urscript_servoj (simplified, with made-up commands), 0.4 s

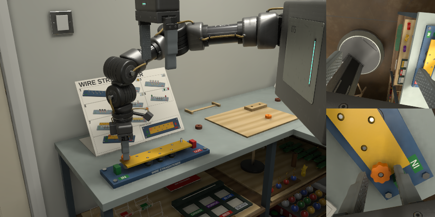R joints 87 15 -108 69 -71 4 127, 604 -175 71, 0 0 -100, -30 95 0, 40. L joints 150 10 -127 106 -49 50 -145, 457 107 442, 0 0 -100, 50 -87 0, 110. Torso joints 734. Base. Camera 396 734 554, 8 -94 -33, -100 -7 -3
right: servoj([1.5189, 0.2634, -1.8931, 1.1997, -1.2374, 0.0709, 2.2207])
right: rq_move(163)
left: servoj([2.6094, 0.1712, -2.2251, 1.8509, -0.8567, 0.8668, -2.5347])
left: rq_move(0)
set_torso([0.734])
set_base([0.000, 0.000, 0.0000])

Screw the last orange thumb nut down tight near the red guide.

right: servoj([1.6100, 0.4173, -1.9533, 1.5186, -1.2036, 0.0552, 2.2396])
right: rq_move(152)
left: servoj([2.6059, 0.1694, -2.2242, 1.8549, -0.8535, 0.8605, -2.5285])
set_torso([0.737])
set_base([0.000, 0.000, 0.0002])
